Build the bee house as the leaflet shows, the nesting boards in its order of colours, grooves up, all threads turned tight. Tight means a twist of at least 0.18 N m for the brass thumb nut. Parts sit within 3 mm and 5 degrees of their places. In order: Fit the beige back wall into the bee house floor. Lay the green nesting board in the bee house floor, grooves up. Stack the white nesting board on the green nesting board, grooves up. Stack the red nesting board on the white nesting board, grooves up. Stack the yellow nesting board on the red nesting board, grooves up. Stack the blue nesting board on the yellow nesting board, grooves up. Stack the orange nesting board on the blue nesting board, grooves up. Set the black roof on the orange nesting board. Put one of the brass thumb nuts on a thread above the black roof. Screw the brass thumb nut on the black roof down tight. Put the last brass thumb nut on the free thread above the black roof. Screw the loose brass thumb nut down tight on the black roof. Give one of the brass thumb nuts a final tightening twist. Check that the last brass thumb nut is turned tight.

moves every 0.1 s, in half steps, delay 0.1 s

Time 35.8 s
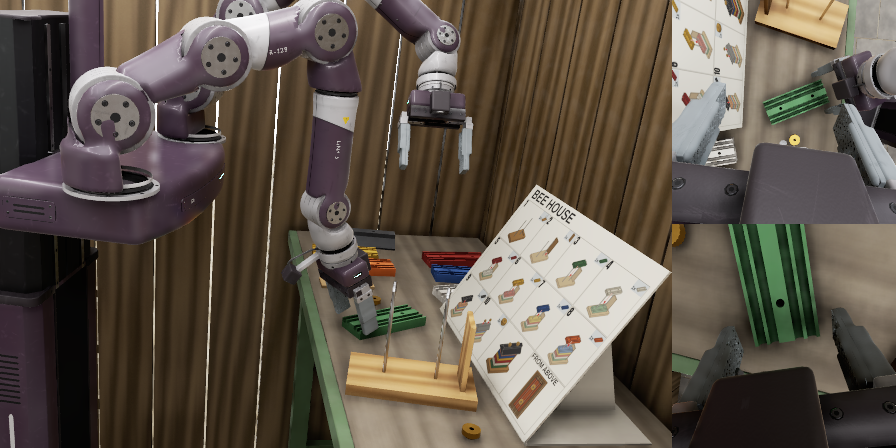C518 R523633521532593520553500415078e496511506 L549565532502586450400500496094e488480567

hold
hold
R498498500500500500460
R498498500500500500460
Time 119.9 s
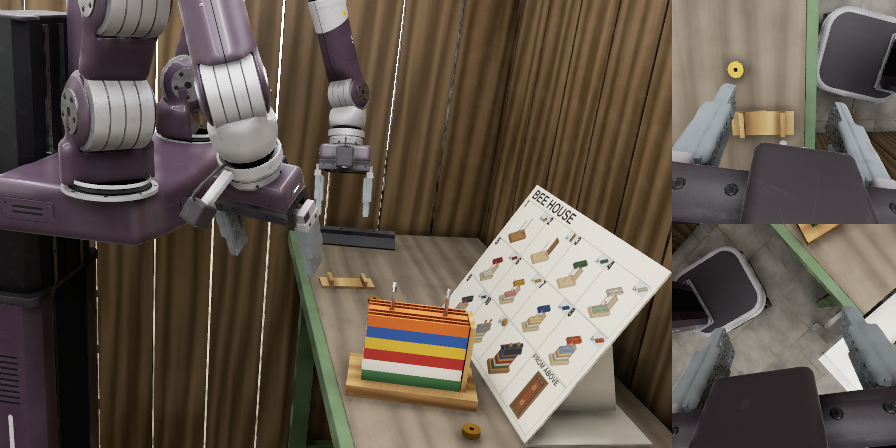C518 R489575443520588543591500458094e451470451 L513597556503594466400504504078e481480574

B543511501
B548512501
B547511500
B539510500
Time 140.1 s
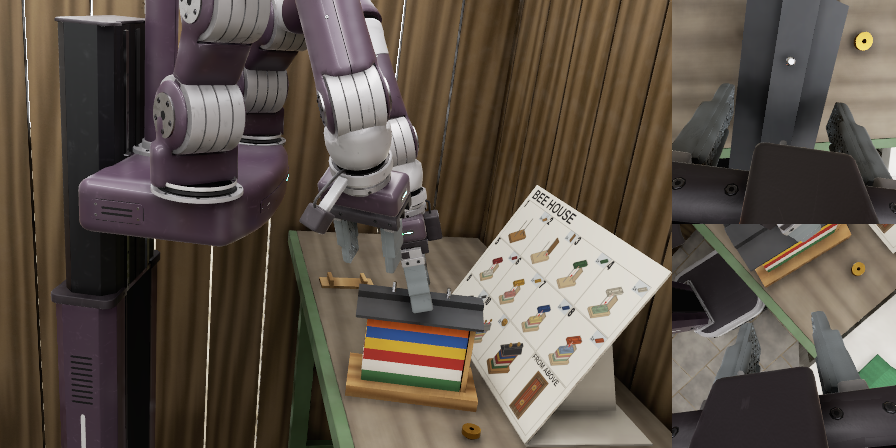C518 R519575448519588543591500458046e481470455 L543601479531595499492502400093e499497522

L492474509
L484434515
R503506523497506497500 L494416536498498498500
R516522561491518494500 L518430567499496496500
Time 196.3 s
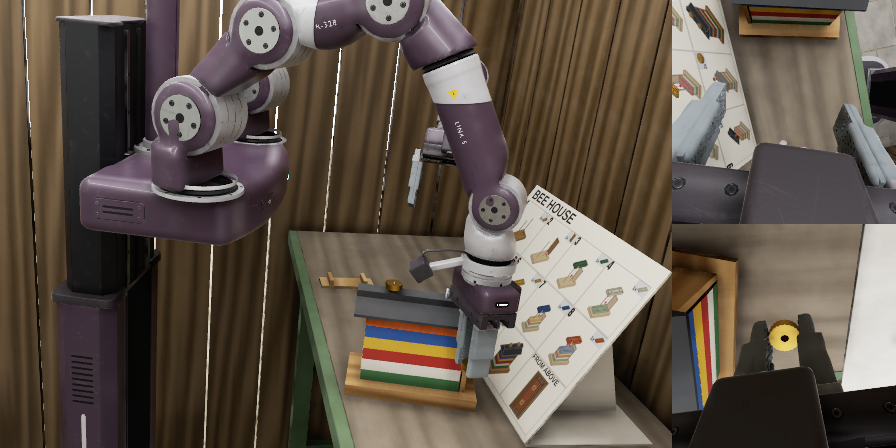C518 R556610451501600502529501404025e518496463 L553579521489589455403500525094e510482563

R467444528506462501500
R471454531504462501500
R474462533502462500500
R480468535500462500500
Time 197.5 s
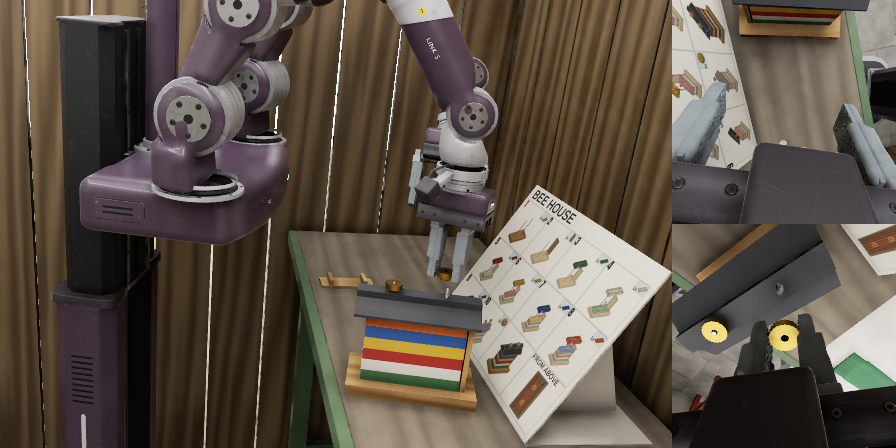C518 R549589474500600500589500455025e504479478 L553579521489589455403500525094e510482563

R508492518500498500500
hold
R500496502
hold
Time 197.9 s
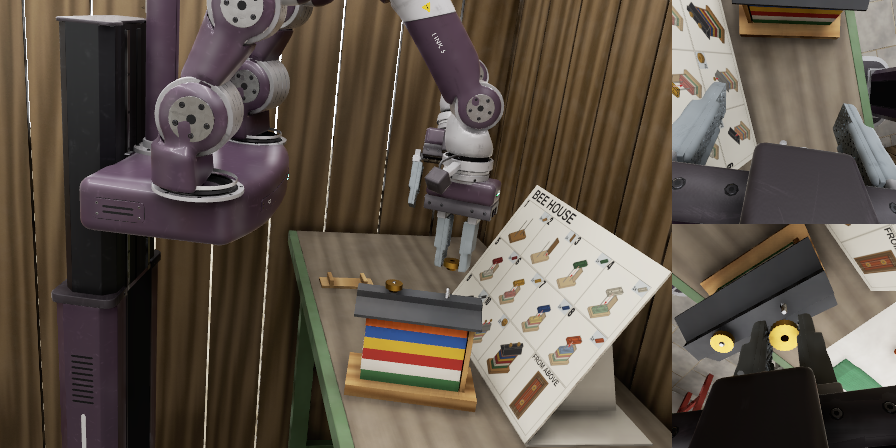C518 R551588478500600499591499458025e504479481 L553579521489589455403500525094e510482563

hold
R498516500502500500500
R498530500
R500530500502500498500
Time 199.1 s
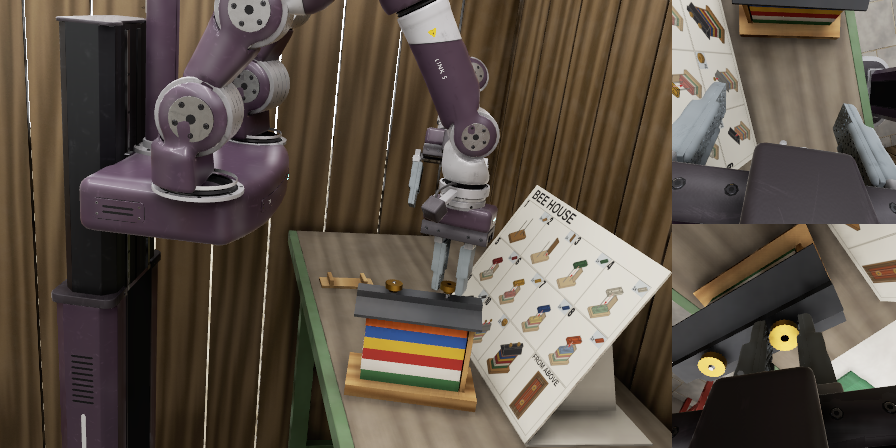C518 R551597478500600501591500458025e510484480 L553579521489589455403500525094e510482563

hold
R498502500
R498508500500508500500
R498506500500546500500
R498500500500586502500
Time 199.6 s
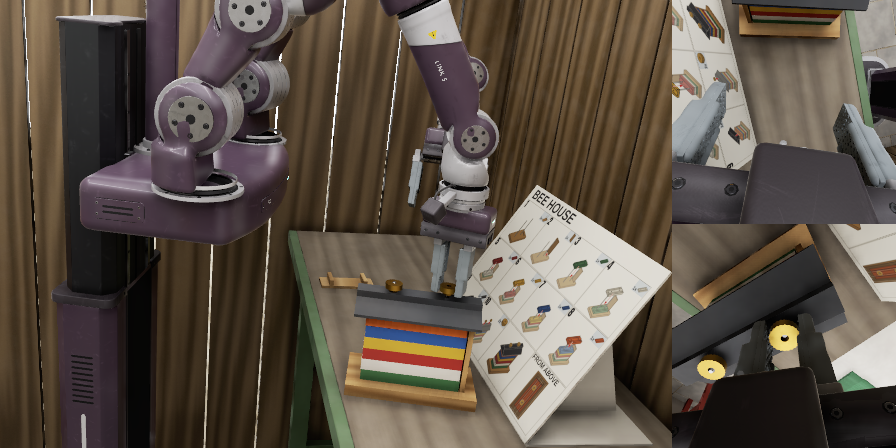C518 R551598478500600501590500456025e510484480 L553579521489589455403500525094e510482563

R498500500502604502500
R498500500502608500500
R498500502500610500500
R498500502502608502500 L498498500
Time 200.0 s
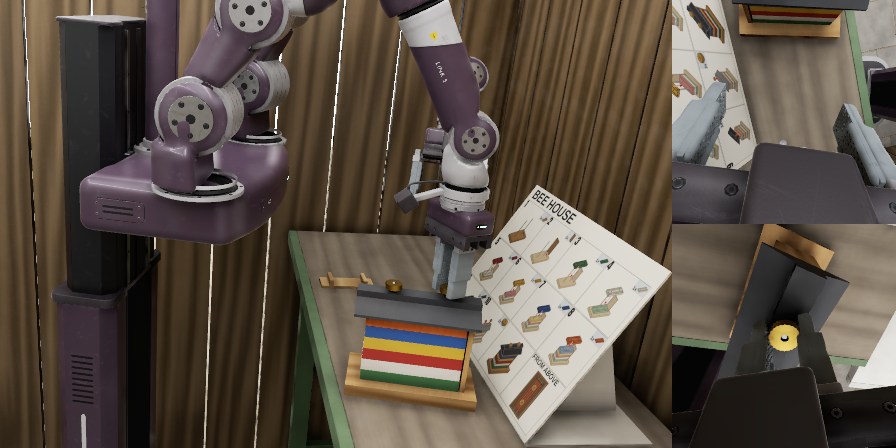C518 R551598478500600501537501407025e510484480 L553579521489589455403500525094e510482563

R498502502502608500500
R498502502500610500500
R498502502502610500500
R498502502502608500500
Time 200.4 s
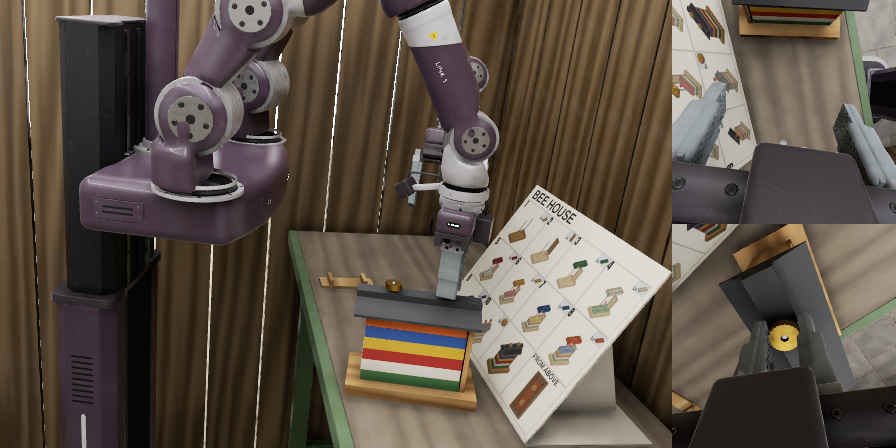C518 R551598478500600500456501410025e510484480 L553579521489589455403500525094e510482563

R498502502502608500500
R498502502502608500500
R498502502502608502500
R498502502500608502500
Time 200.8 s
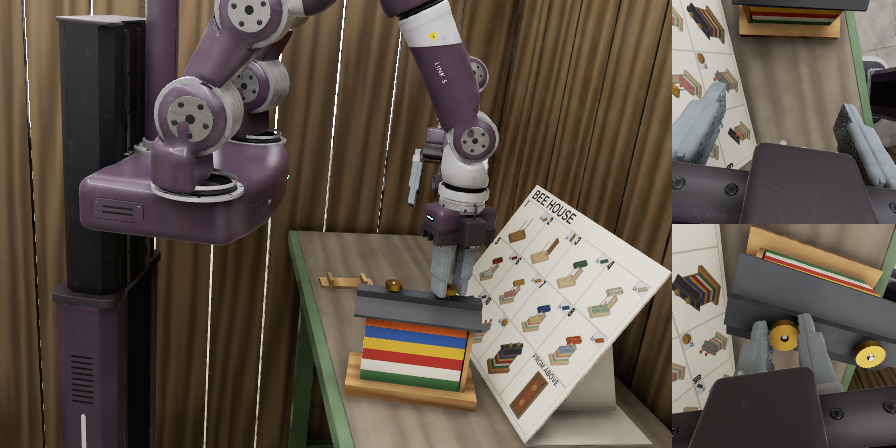C518 R551598478501600501404501472025e510485480 L553579521489589455403500525094e510482563

R498502502500610500500
R500502502500610500500
R500502502502608500500
R500502502502608500500
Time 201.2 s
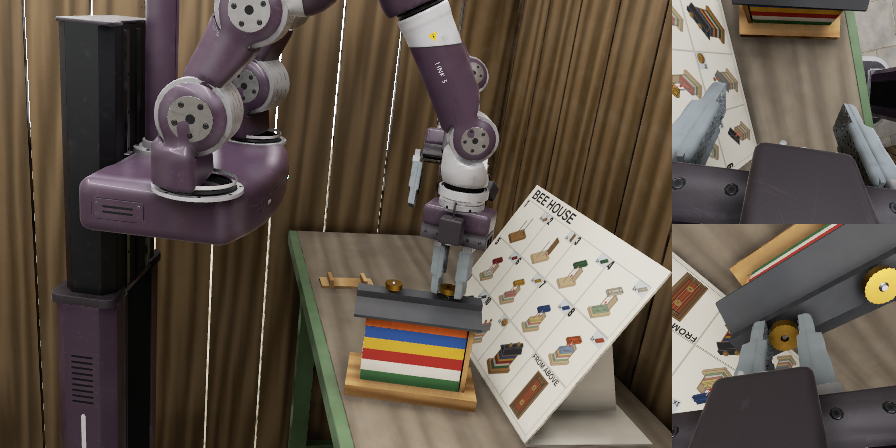C518 R551598478500600501415500552025e510485480 L553579521489589455403500525094e510482563

R500502502500608500500
R500502502500602500500
R500500502500564500500
hold
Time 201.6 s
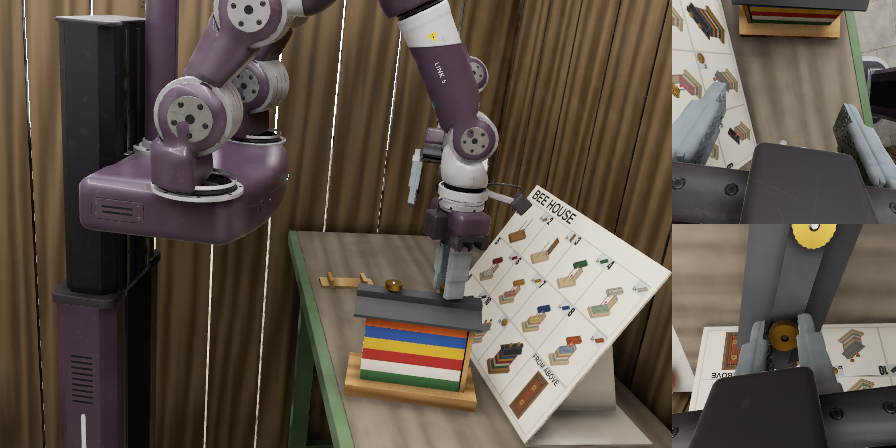C518 R551598478501600501479499598025e510485480 L553579521489589455403500525094e510482563

hold
R500500502500500500500
hold
R500502502500500500510
R500502502500498500508
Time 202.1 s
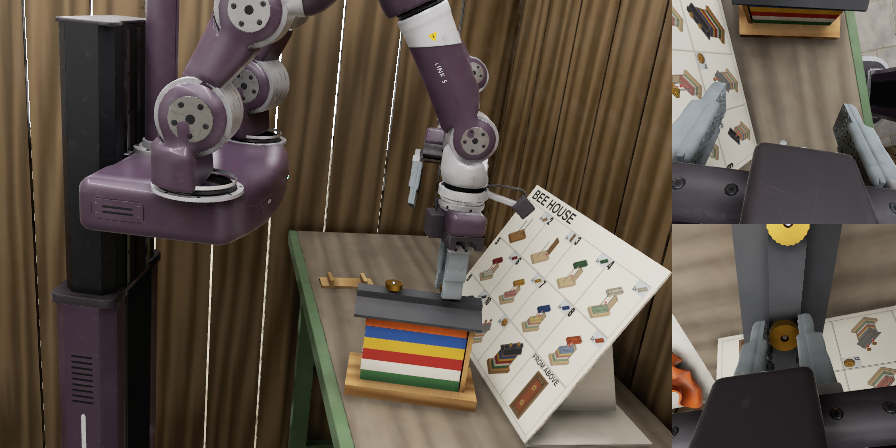C518 R551598478500600501489499599025e510485480 L553579521489589455403500525094e510482563

hold
R498498500
R498496500500494500500
R498496502500456500500
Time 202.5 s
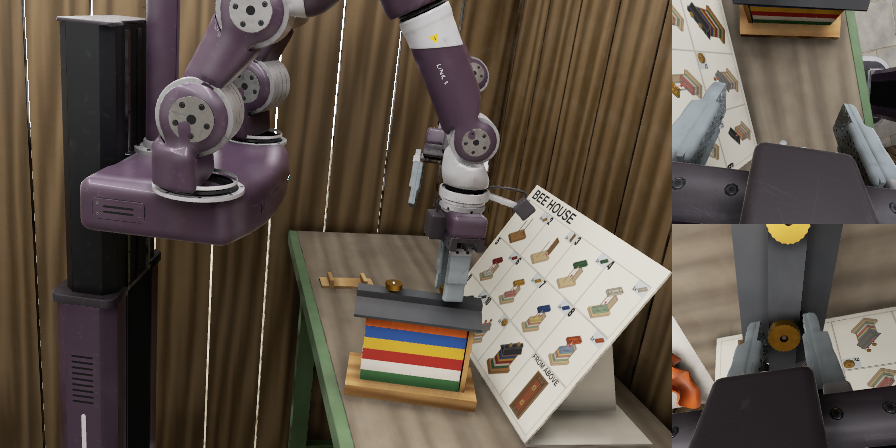C518 R551598478500600501488499599033e510485480 L553579521489589455403500525094e510482563

R498498502500418498500
R498498500500402498500
R498498500500398500500
R498498500500396500500
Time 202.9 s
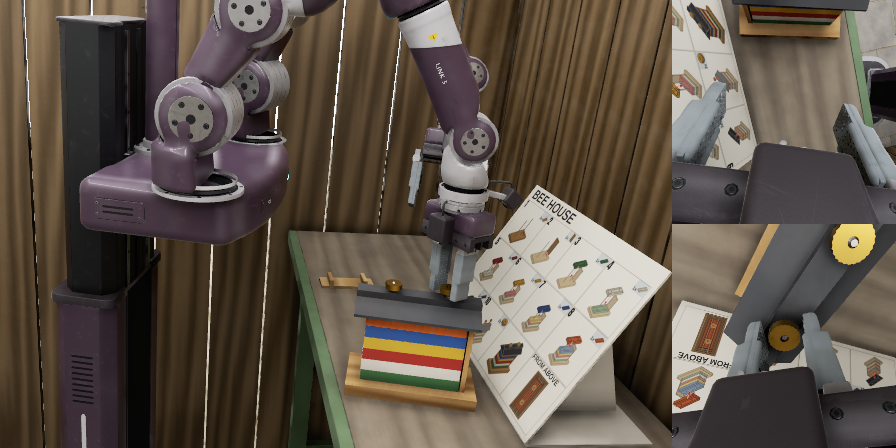C518 R551598478500600501433500574033e510485480 L553579521489589455403500525094e510482563

R498498502500398498500
R498498502500398498500
R498498502500398500500
R498498500500398500500
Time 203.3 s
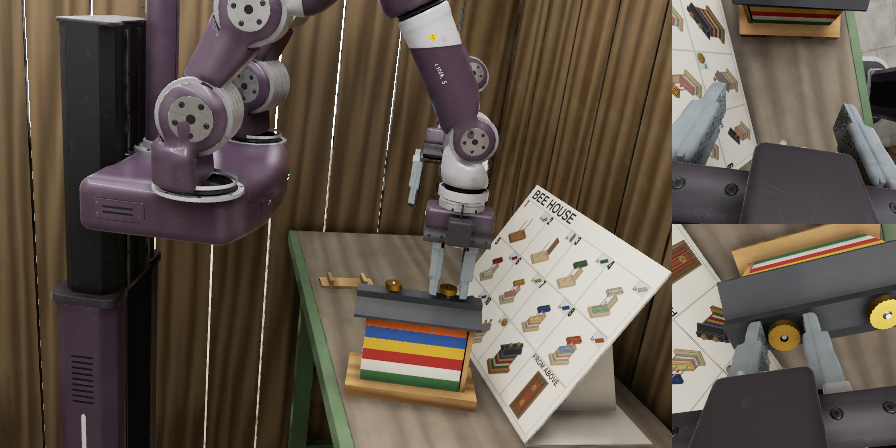C518 R551598478500600501400500505033e510485480 L553579521489589455403500525094e510482563

R498498500500398498500
R498498500500398498500
R498498502498398500500
R498498502498398500500
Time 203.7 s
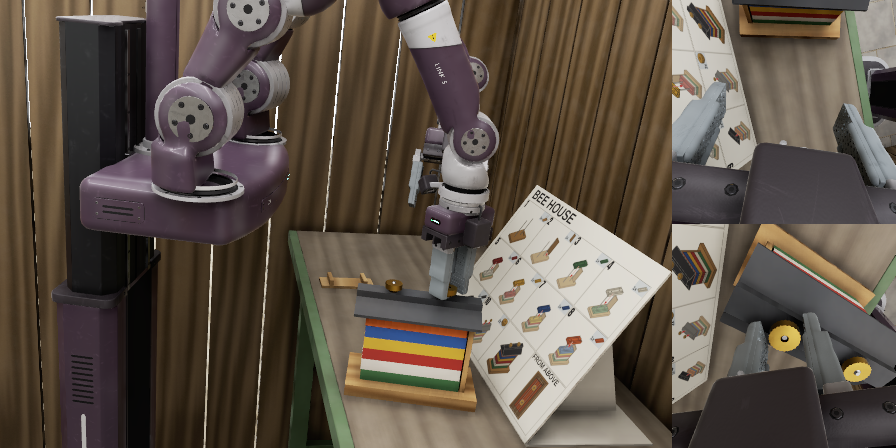C518 R551598478500600501426501433033e510485480 L553579521489589455403500525094e510482563

R498498502500398498500
R498498500500398498500
R498498500498398500500
R498498502498398500500
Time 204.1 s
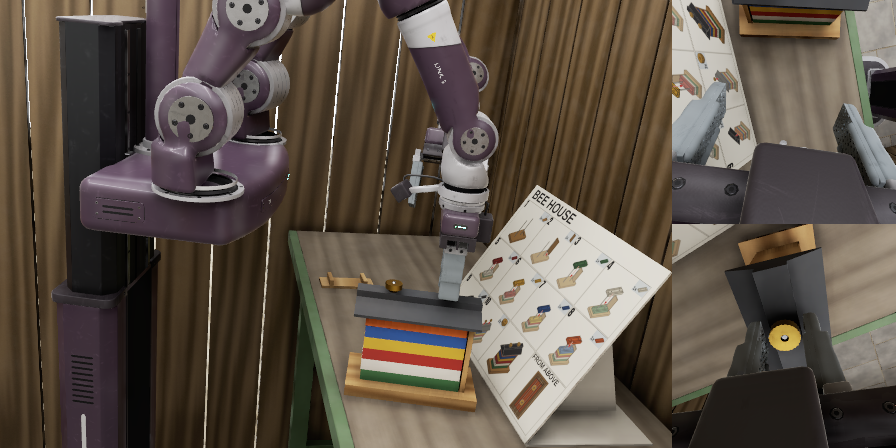C518 R551598478501600501495501400033e510485480 L553579521489589455403500525094e510482563

R498498502500398500500
R498498500500398500500
R498498500500398498500
R498498502500398498500
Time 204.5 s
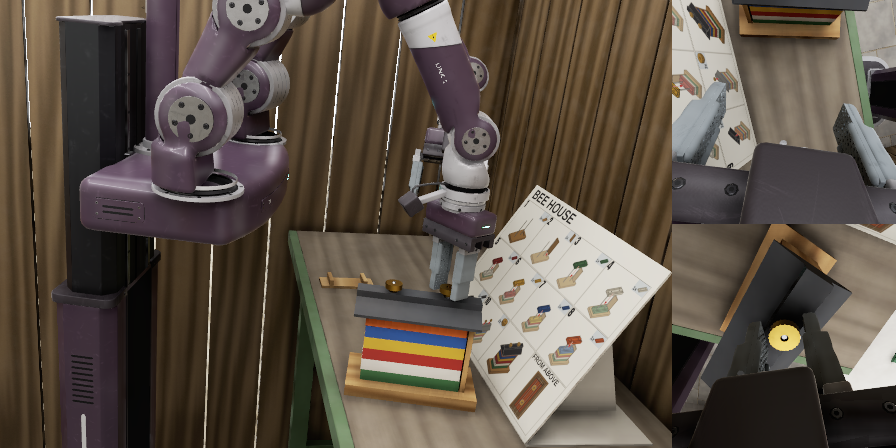C518 R551598478500600501567501426033e510485480 L553579521489589455403500525094e510482563

R498498502498398498500
R498498500498398498500
R498496500498398500500
R498496502498398500500
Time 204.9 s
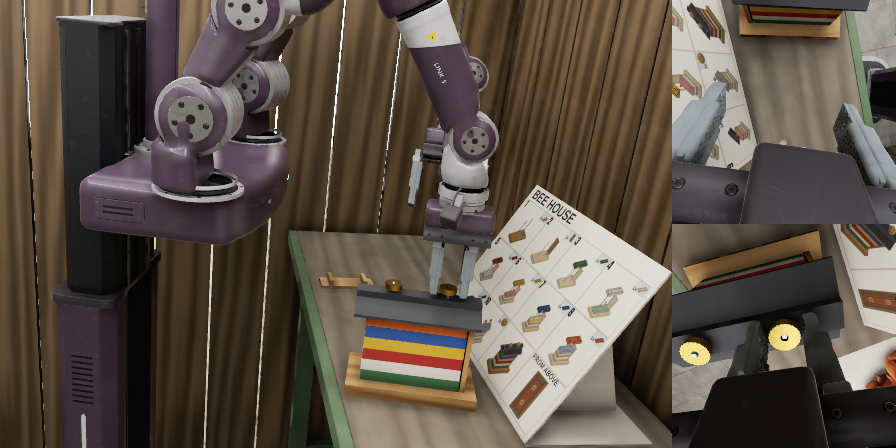C518 R551598478501600501599500485033e510485480 L553579521489589455403500525094e510482563

R498498502500398498500
R498498500500398498500
R498498500500398500500
R498498502500398500500
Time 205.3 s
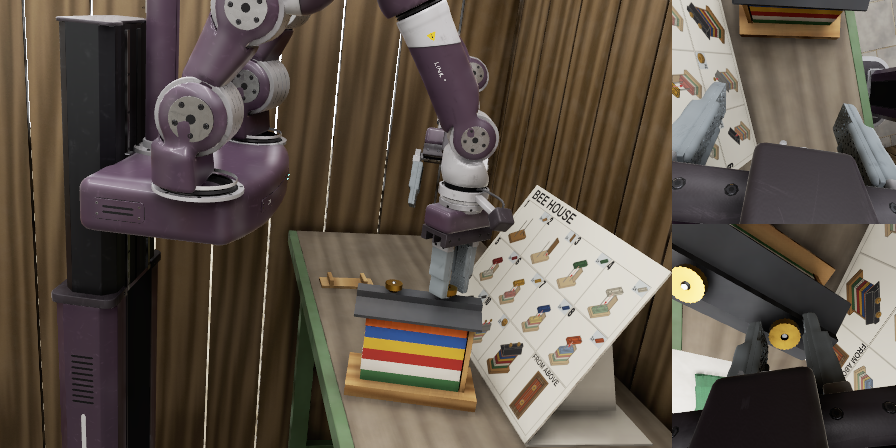C518 R551598478500600501574499567033e509485480 L553579521489589455403500525094e510482563

R500498502500406498500e506496499 Le502502500
R500498500500442498500
R498498500500480500500
hold
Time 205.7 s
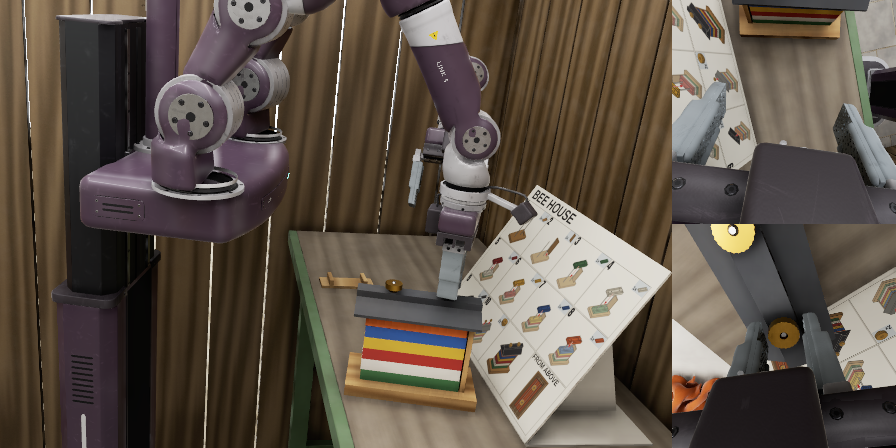C518 R551597478500600501529499596033e510484480 L553579521489589455403500525094e510482563

hold
R498498502500500498467
hold
hold
hold
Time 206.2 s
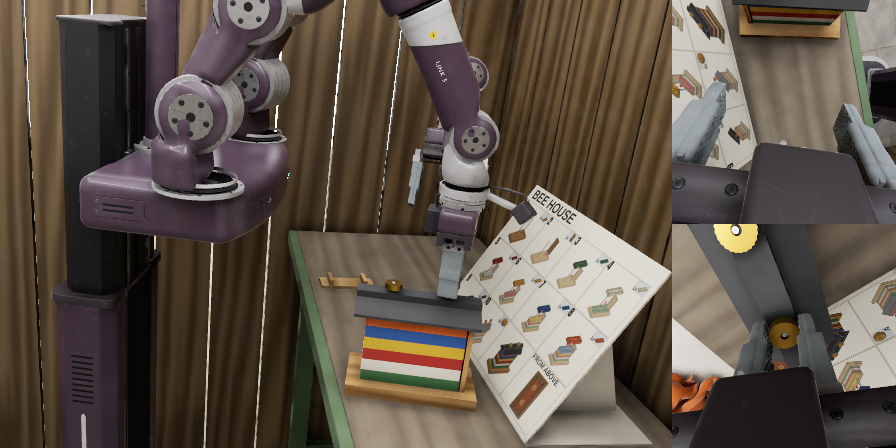C518 R551597478500600501528498596025e510484480 L553579521489589455403500525094e510482563

R498498500500508500500
R498498500500548500500
R498498502500588502500
R498500502500606502500
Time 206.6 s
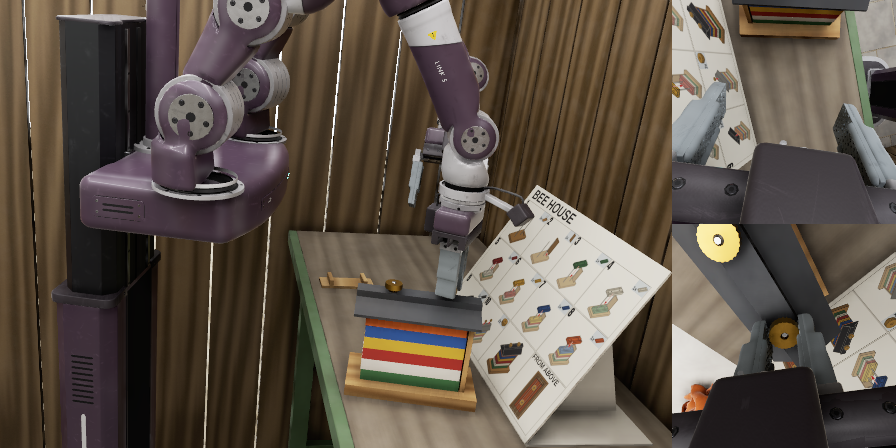C518 R551597478501600501543498590025e510484480 L553579521489589455403500525094e510482563

R498500502500608502500
R498500502500608500500
R498500502500608500500
R498500502500610502500
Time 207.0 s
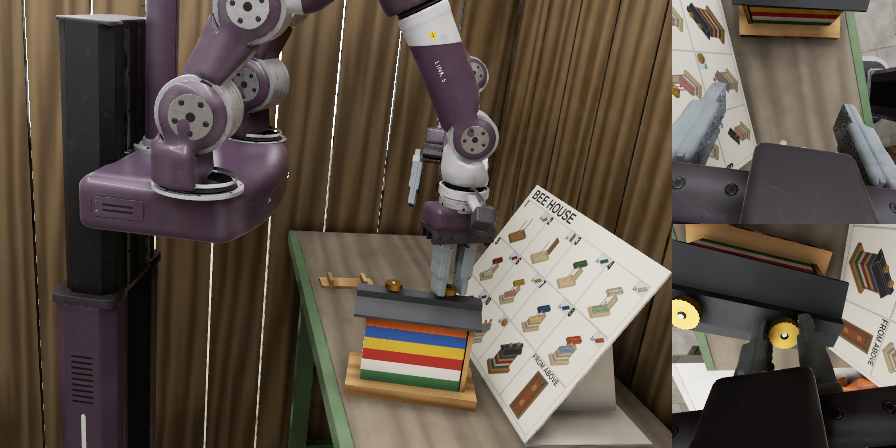C518 R551598478501600501598499521025e510484480 L553579521489589455403500525094e510482563

R498500502502610502500
R498500502502610500500
R500500502502610500500
R500500502502608502500
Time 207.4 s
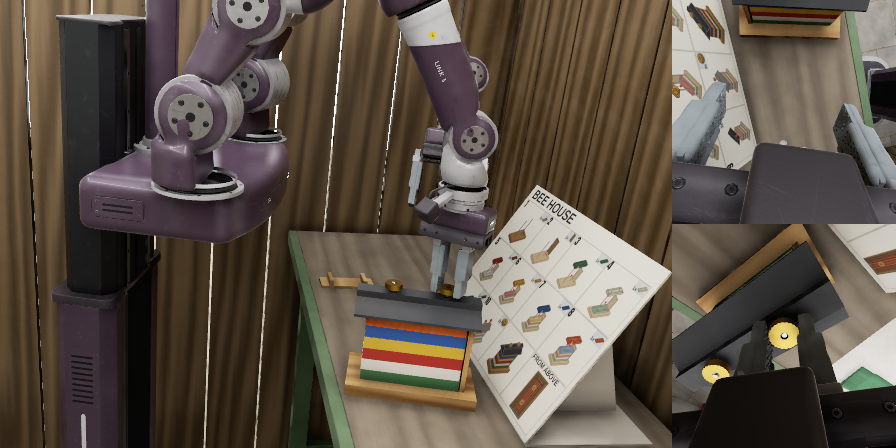C518 R551598478501600501581500441025e510484480 L553579521489589455403500525094e510482563

R500500502502608502500
R500500502500608500500
R500500500500610500500
R500500500502610500500
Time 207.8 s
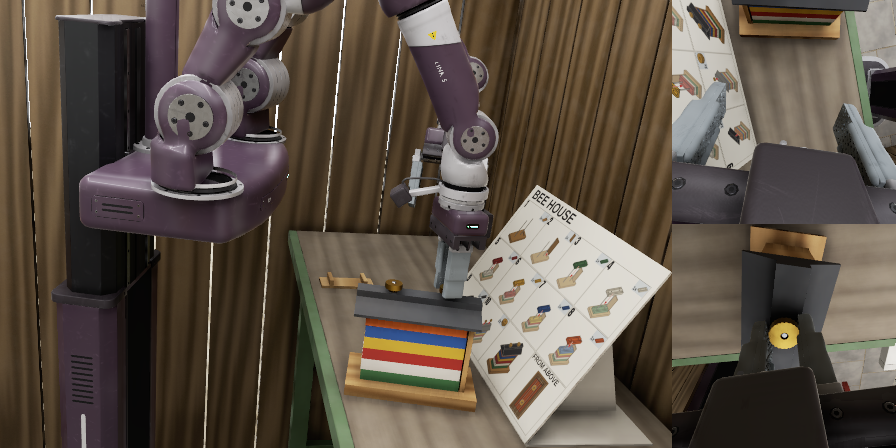C518 R551598478500600500511500401025e510484480 L553579521489589455403500525094e510482563

R500500500502608500500
R500500500502608500500
R500500500502610500500
R500500500500610500500
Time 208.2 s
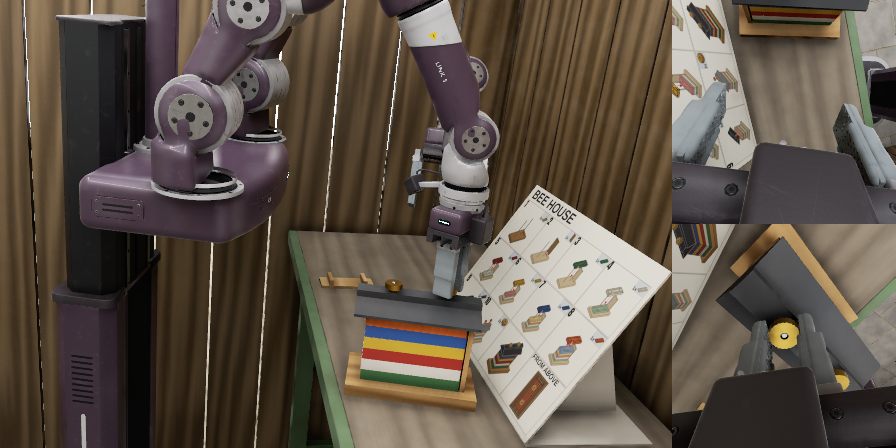C518 R551598478500600501433501425025e510485480 L553579521489589455403500525094e510482563

R500500500500610500500
R500500500500610500500
R498500500500608500500
R498500500500608500500
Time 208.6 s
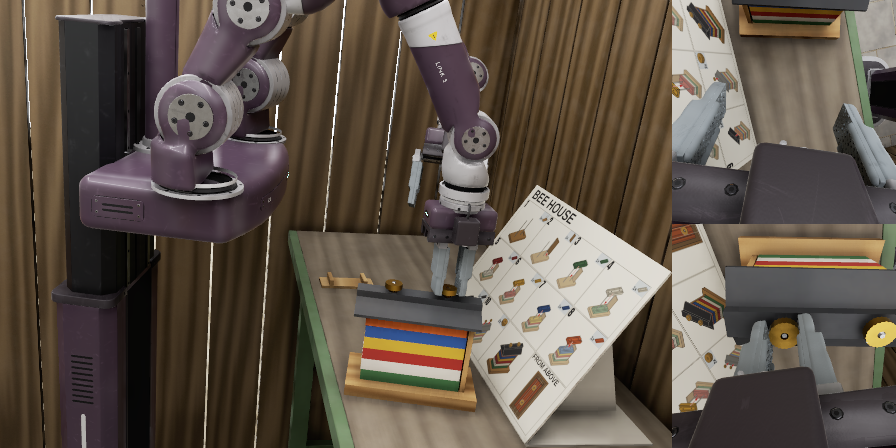C518 R551598478500600501401500490025e510485480 L553579521489589455403500525094e510482563

R498500500500610500500
R498500500500610500500
R498500500502608500500
R498500500502608500500
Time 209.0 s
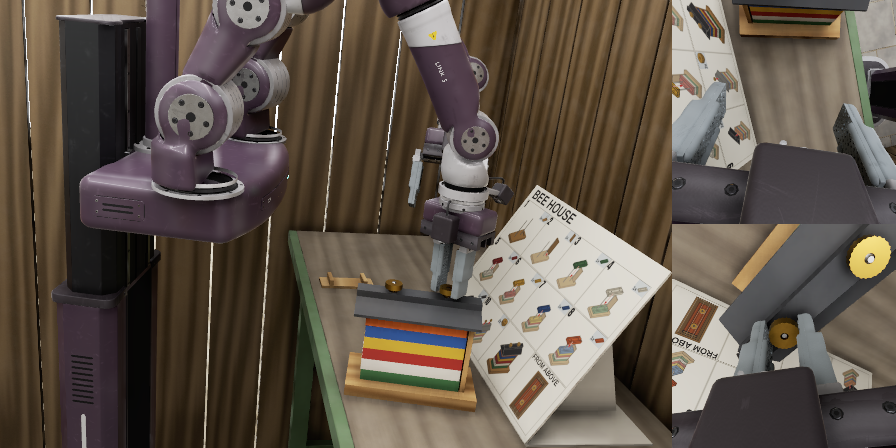C518 R551598478501600501433500574025e510484480 L553579521489589455403500525094e510482563

R498500500500602502500
R498500500500564502500
hold
hold
